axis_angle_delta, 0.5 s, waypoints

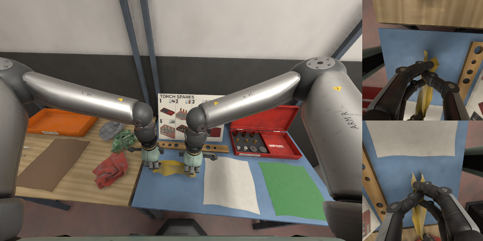R 380 -48 111, -5 0 -100, -99 10 5, 0, tips 0 -7 144, 23 -9 139, 0 11 147, -23 -3 145. L 400 127 112, -5 1 -100, 99 -10 -5, 0, tips 0 6 143, 23 12 140, 0 -10 148, -23 2 143. Base. Head 0 45. Camera 137 1 671, 70 0 -71, 0 -100 0

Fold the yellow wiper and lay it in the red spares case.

right position: 2.6 -0.2 -2.2; rotation: 0.13 0.99 0.03 2.8; gripper: 0.0; thumb: 0.0 2.6 -1.7; index: 0.0 0.0 0.0; middle: 0.0 -1.9 -0.8; ring: 0.0 -1.1 -0.6
left position: 2.5 -0.1 -2.2; rotation: 0.15 0.99 -0.04 2.6; thumb: 0.0 -2.4 -1.6; index: 0.0 0.1 -0.1; middle: 0.0 2.1 -0.9; ring: 0.0 0.8 -0.4
base: 0.0 0.0 0.0
